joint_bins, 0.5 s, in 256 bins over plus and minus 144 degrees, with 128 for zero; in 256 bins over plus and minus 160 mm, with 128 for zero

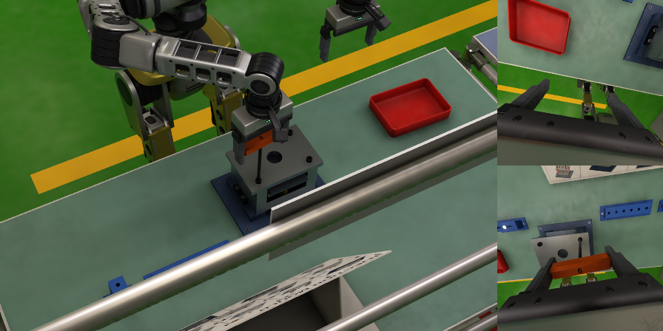R joints 120 20 -113 67 -60 91 41, 527 -127 1173, 0 0 -100, 0 -100 0, 89. L joints 125 56 -108 117 -68 91 -128, 370 221 1134, 0 0 -100, -11 -99 0, 110. Torso joints 475. Base. Camera 1295 -699 2374, -49 35 -80, 56 83 2

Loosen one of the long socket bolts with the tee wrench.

127 128 130 128 126 129 103 184 128 128 128 128 128 128 128 255 129 128 128 128
